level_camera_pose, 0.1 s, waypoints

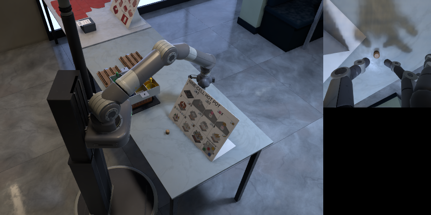R 266 1320 1376, 0 100 3, 20 -3 98, 39, tips 0 -33 176, 30 125 157, 0 30 179, -30 122 160. Base. Camera 2199, 0 73 69, 100 0 0
R567830594500600503520497598039t500500500i500500500m500500500r500500500 B500500500

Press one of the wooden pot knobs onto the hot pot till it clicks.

R567835595501600504519496598039t500499500r500504496
